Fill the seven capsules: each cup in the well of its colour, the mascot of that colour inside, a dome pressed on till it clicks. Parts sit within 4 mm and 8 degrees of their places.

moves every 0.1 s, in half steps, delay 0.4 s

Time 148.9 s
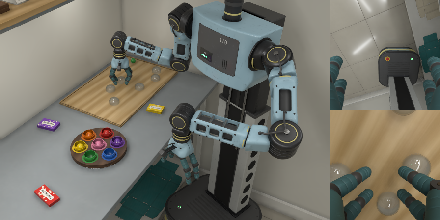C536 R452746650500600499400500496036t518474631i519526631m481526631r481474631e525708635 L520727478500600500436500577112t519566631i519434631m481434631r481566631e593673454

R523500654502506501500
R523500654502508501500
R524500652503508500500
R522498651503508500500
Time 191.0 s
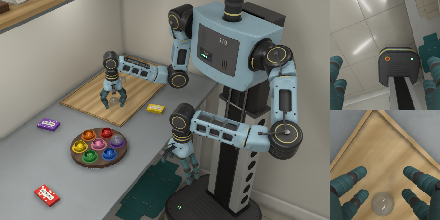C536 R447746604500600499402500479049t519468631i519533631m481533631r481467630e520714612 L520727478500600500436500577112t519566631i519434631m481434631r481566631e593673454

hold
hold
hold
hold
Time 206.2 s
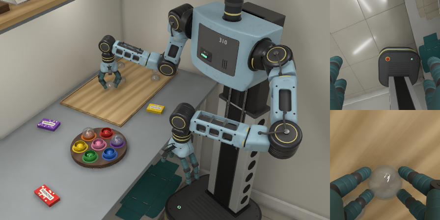C536 R438748644499600500402499478036t518474631i519526631m481525630r481476631e511709628 L520727478500600500436500577112t519566631i519434631m481434631r481566631e593673454

R512498373
R512498363e509514433
R512498359t500504499i500493498m500494499r500506499
R512498356t500505499i500492498m500493499r500507499
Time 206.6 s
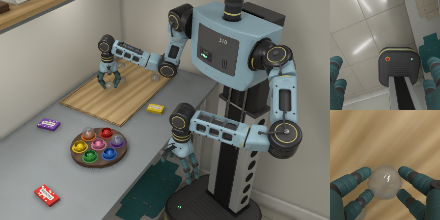C536 R438746634500600501402500478036t518474631i519526631m481525630r481476631e512711624 L520727478500600500436500577112t519566631i519434631m481434631r481566631e593673454

R512498356t500504499i500493498m500494499r500506499
R512498356i500494499m500495499
R512498359t500503499i500495499
R512494359
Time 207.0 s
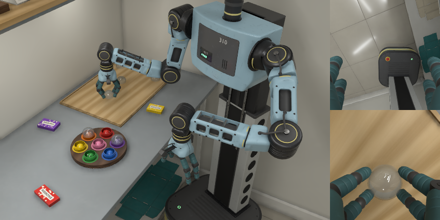C536 R440746612500600501402500478035t518474631i519525631m481525630r481476631e514713614 L520727478500600500436500577112t519566631i519434631m481434631r481566631e593673454

R511486358t500504499i500493498
R511478358t500503500i500494499
R512472359
R513472369i500495499
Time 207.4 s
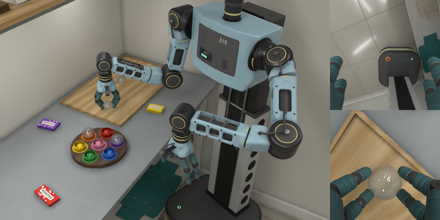C536 R442746590500600501402500478035t518474630i519525631m481525631r481476631e514713604 L520727478500600500436500577112t519566631i519434631m481434631r481566631e593673454

R511474382t500504499i500494499
R509482408i500495499
R506490433
R504494461t500503499
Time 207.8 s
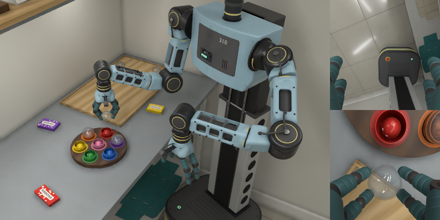C536 R444742568500600501402500478035t518474631i519525631m481525631r481476631e512711593 L520727478500600500436500577112t519566631i519434631m481434631r481566631e593673454

Ri500494499
hold
hold
R502500501
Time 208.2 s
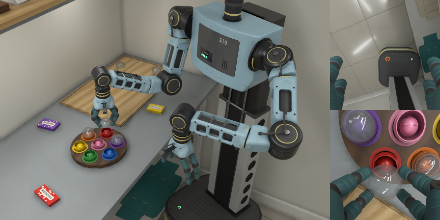C536 R445740556500600501402500478035t518474631i519526631m481525631r481476631e511710587 L520727478500600500436500577112t519566631i519434631m481434631r481566631e593673454

hold
R502502501t500505499i500492498m500493498r500508498
R503516502t500508498i500487496m500488496r500513496
R503532502t500509498i500485496m500486496r500515496
R503540502t500509498m500486496
R502538504r500514496
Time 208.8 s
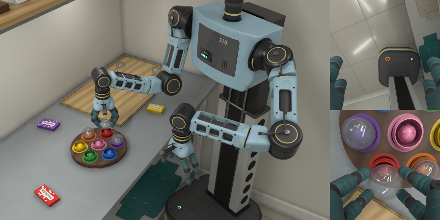C536 R445740554500600500402500478035t518474630i519526631m481525631r481476631e510709586 L520727478500600500436500577112t519566631i519434631m481434631r481566631e593673454

R500528503
R500522503
R502520501
R502524501
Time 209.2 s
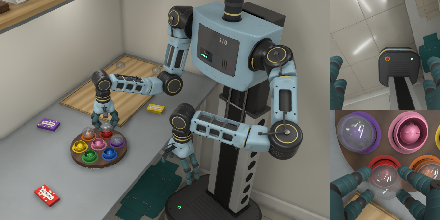C536 R445745554500600500402500478034t519475630i519525631m481524630r481476631e512710587 L520727478500600500436500577112t519566631i519434631m481434631r481566631e593673454

R502526501
R502526501t500510497i500484495m500485495r500516495
R500526503t500511497i500481494m500483494r500518494
R500522503t500512497i500479493m500480494r500520493
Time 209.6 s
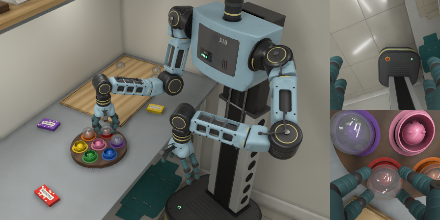C536 R445749554500600500402500478034t519475630i519525631m481524630r481476631e512710587 L520727478500600500436500577112t519566631i519434631m481434631r481566631e593673454

R500512503500500497500t500513497i500478493m500479494r500521493
R500500503
R500490503
R502484501
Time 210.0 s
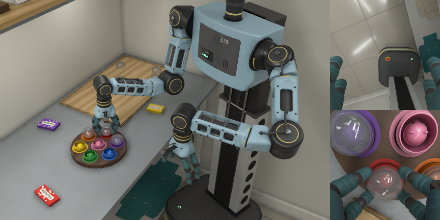C536 R445750554499600500402499478033t519476630i519525631m481524630r481477630e512710587 L521727478500600500436500577112t519566631i519434631m481434631r481566631e593673454

R502484501
Rt499510497i500481494m500483495r500518494
Rt499508498i500485496m500487496r500514496
hold
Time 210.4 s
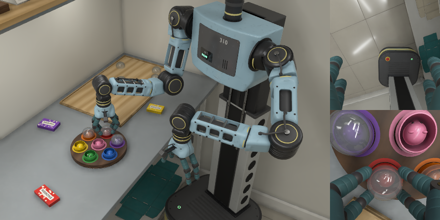C536 R445749554500600500402500478033t519475630i519525631m481524630r481477630e512710587 L520728478500600500436500577112t519566631i519434631m481434631r481566631e593673454

hold
Rm500486496
hold
hold
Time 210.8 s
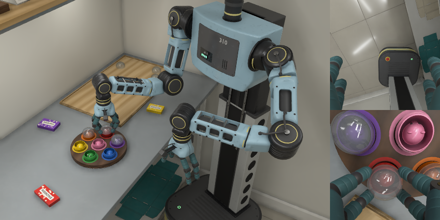C536 R445747554500600500402500478034t519475630i519525631m481524630r481476631e512710587 L520727478500600500436500577112t519566631i519434631m481434631r481566631e593673454

R500498503
hold
R500498503
hold
hold
R502506501
R502512501
R502514501
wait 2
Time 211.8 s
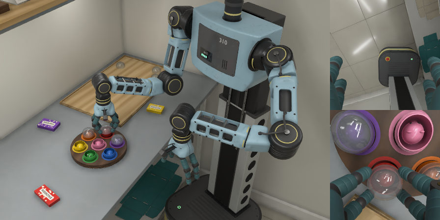C536 R445747554500600500402500478034t519475630i519525631m481524630r481476631e512710587 L520727478500600500436500577112t519566631i519434631m481434631r481566631e593673454

hold
R500500503
hold
Rt500504499i500492498m500493498r500508498
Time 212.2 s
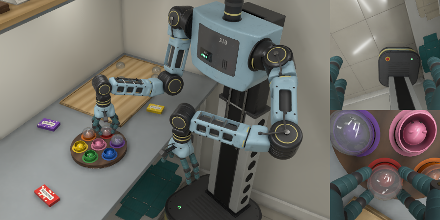C536 R445749554500600500402500478034t519475630i519525631m481524630r481476631e512710587 L520727478500600500436500577112t519566631i519434631m481434631r481566631e593673454

Rt500501500i500501500m500501500r500501500
Rt500498500i500502500m500502500r500498500
Rt500496500i500504500m500504500r500496500
Rt500494500i500505500m500506500r500493500
Rt500493500i500506500m500507500r500492500
Rt500496500i500504500m500504500r500495500
Ri500502500
R502492501
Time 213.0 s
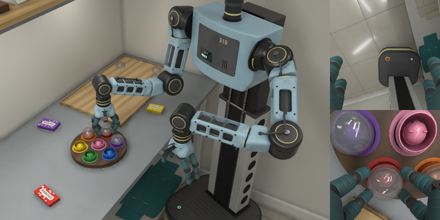C536 R445749554500600500402500478042t519471630i519529631m481528631r481472631e512710587 L520727478500600500436500577112t519566631i519434631m481434631r481566631e593673454

R502480501t500500501
R502466501
R502456501
R501456508
R502464521
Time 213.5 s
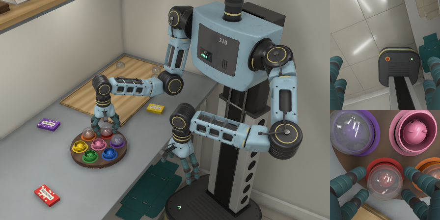C536 R445749554500600500402500478049t519467630i519533631m481532631r481468631e512710587 L520727478500600500436500577112t519566631i519434631m481434631r481566631e593673454

R503478544
R504488570
R506496595e519512528
R507502618e528510523
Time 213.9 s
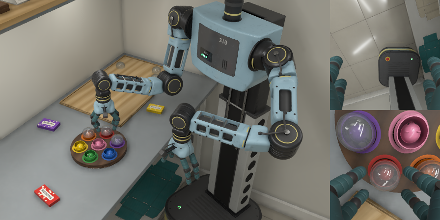C536 R445743554500600500402500478049t519467631i519533631m481532631r481468631e511710587 L520727478500600500436500577112t519566631i519434631m481434631r481566631e593673454

R506510632e531510525
R508518641
R508524643
R508528643
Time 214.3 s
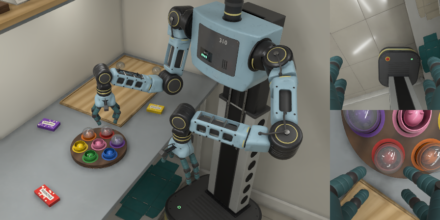C536 R445740563500600500402500478049t519467631i519533631m481532631r481468631e512711590 L520727478500600500436500577112t519566631i519434631m481434631r481566631e593673454

R508524643
R508516643
R508508643
R508502643
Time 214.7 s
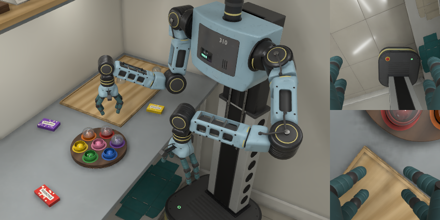C536 R446743586500600499402500478049t519467631i519533631m481532631r481468631e518713598 L520727478500600500436500577112t519566631i519434631m481434631r481566631e593673454

R508500643
R508498643
R508498643
R509498642
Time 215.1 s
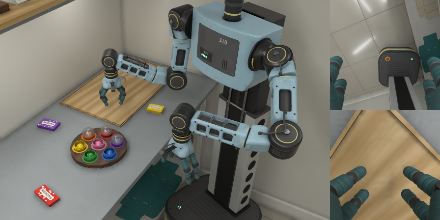C536 R447746606500600499402500478049t519467631i519533631m481532631r481468631e520714606 L520727478500600500436500577112t519566631i519434631m481434631r481566631e593673454

R508498641
R509498642
R508498636
R508498626
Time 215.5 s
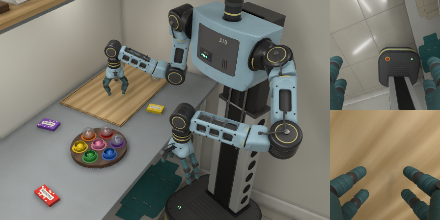C536 R448746631500600499402500478049t519467631i519533631m481532631r481468631e519713618 L520727478500600500436500577112t519566631i519434631m481434631r481566631e593673454

R506498605
R506498581
R504498552
R503498530
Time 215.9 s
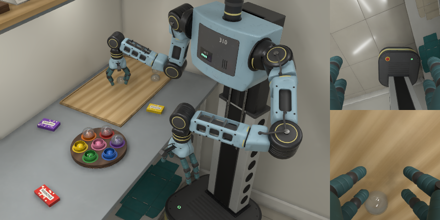C536 R449746652500600499402500478049t519467631i519533631m481532631r481468631e518710628 L520727478500600500436500577112t519566631i519434631m481434631r481566631e593673454

hold
hold
hold
hold
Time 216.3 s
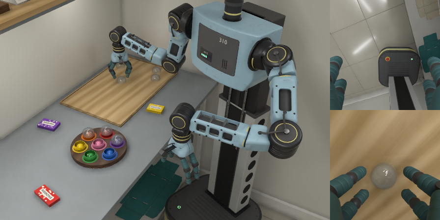C536 R449746665500600499402500478049t519467631i519533631m481532631r481468631e516708633 L520727478500600500436500577112t519566631i519434631m481434631r481566631e593673454

hold
hold
R504498498
hold
R504500498
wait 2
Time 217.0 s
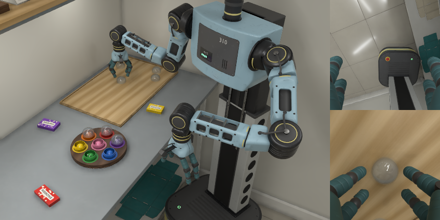C536 R449746666500600500402500478049t519467631i519533631m481532631r481468631e516708634 L520727478500600500436500577112t519566631i519434631m481434631r481566631e593673454

hold
R501512498
R500526500
R500538500
R502542501
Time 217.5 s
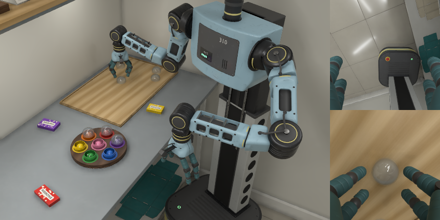C536 R449746666500600500402500478049t519467631i519533631m481532631r481468631e517708633 L520727478500600500436500577112t519566631i519434631m481434631r481566631e593673454

R503536500
R503528500
R503516500
hold
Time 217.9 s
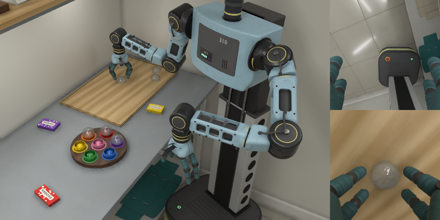C536 R449750665500600500402500478049t519467631i519533631m481532631r481468631e517708633 L520727478500600500436500577112t519566631i519434631m481434631r481566631e593673454

hold
hold
hold
Rt500511499i500489500m500490500r500511500
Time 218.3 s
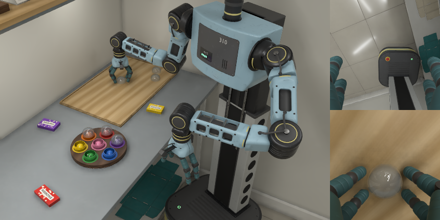C536 R449755665500600500402500478049t519467631i519533631m481532631r481468631e517708632 L520727478500600500436500577112t519566631i519434631m481434631r481566631e593673454

Rt500503500i500495500m500496500r500505500
Rt500504500
Rt500502500m500496500
Rt499500500
hold
Rt500503499i500496499r500504499
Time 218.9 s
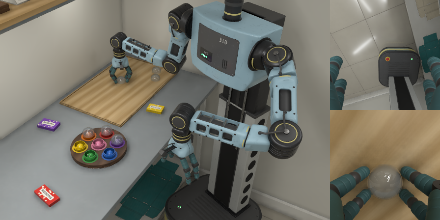C536 R449755665500600500402500478039t519473631i519527631m481527631r481473631e517709632 L520727478500600500436500577112t519566631i519434631m481434631r481566631e593673454

Rt500507498i500491498m500494498r500509498
Rt500508498i500490498m500492498r500511498e506496512
R502498501e522482545
Rt500503500i500494499m500495499r500505499e536462580
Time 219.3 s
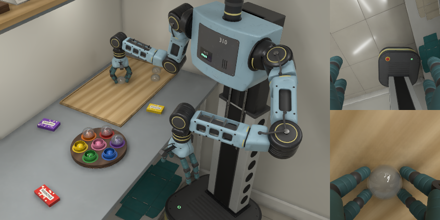C536 R449755665500600500402500478039t518472631i519528631m481526631r481472631e517709632 L520727478500600500436500577112t519566631i519434631m481434631r481566631e593673454

R502498501e540444602
Rt500504500i500493499m500493499r500505499e537428610
Rt500505499m500492498r500506499e527414610
Ri500491498r500508499e516402608
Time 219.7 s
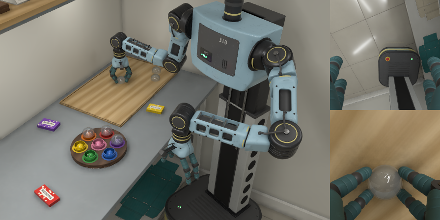C536 R449755665500600500402500478034t519475630i519526630m481525631r481475630e518708634 L520727478500600500436500577112t519566631i519434631m481434631r481566631e593673454

Rm500492498e504392601
Rt500505499r500508498e490384593
R506492499e484388577
R506478499e486412554
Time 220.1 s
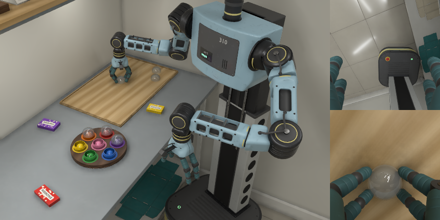C536 R449755666500600501402500478034t519475631i519525631m481525631r481475631e524695654 L520727478500600500436500577112t519566631i519434631m481434631r481566631e593673454

R504464498e497442532
R504452498t500504499i500493498m500493498r500506498
R501452491t500503499i500495499m500495499r500504499
R503460478
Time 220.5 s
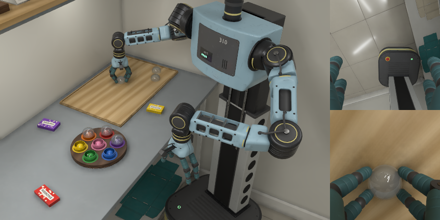C536 R449754666500600501402500478034t519475631i519525631m481525631r481475631e523678667 L520727478500600500436500577112t519566631i519434631m481434631r481566631e593673454

R503474455t500504499i500494499m500494499r500505499
R502486428t500503499i500495499m500495499r500504499
R503494399
R504498375
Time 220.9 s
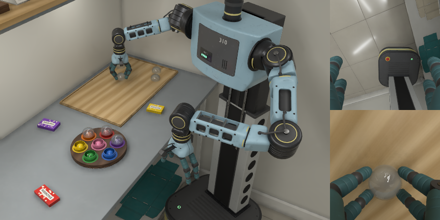C536 R449748665500600500402500478034t519475631i519525631m481525631r481475631e523674669 L520727478500600500436500577112t519566631i519434631m481434631r481566631e593673454

R504498360
R504498350t500504500i500494499m500494499r500506499
R505498349t500505499i500493498m500493498r500507498e443514486
R505498349i500491498m500492498r500508498e431512483
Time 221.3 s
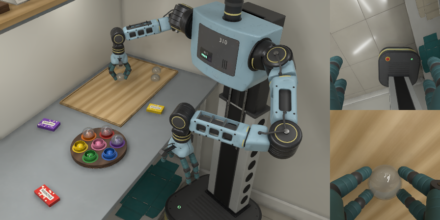C536 R449746654500600500402500478034t519475630i519525631m481525631r481475631e522675669 L520727478500600500436500577112t519566631i519434631m481434631r481566631e593673454

R505498349
R503498347
R504496346
R503492347
